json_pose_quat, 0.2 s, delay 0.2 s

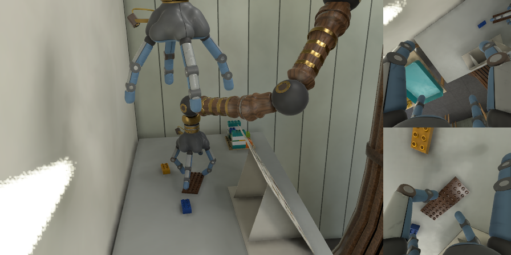R 602 -387 45, 0 0 -100, -88 48 0, 65, tips 0 -42 174, 145 0 158, 0 42 174, -144 0 159. L 773 153 551, 0 0 -100, 0 -100 0, 195, tips 0 110 179, 110 0 179, 0 -110 179, -110 0 179. Camera 964 912 769, -25 -90 -37, -96 28 -5
{"right": {"position": [0.602, -0.387, 0.045], "rotation": [0.000, 0.511, -0.860, 0.000], "gripper": 0.065, "thumb": [0.000, -0.042, 0.174], "index": [0.145, 0.000, 0.158], "middle": [0.000, 0.042, 0.174], "ring": [-0.144, 0.000, 0.159]}, "left": {"position": [0.773, 0.153, 0.551], "rotation": [0.000, 1.000, 0.000, -0.001], "gripper": 0.195, "thumb": [0.000, 0.110, 0.179], "index": [0.110, 0.000, 0.179], "middle": [0.000, -0.110, 0.179], "ring": [-0.110, 0.000, 0.179]}}

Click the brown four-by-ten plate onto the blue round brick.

{"right": {"position": [0.601, -0.387, 0.032], "index": [0.147, 0.000, 0.157], "middle": [0.000, 0.042, 0.173], "ring": [-0.146, 0.000, 0.157]}}
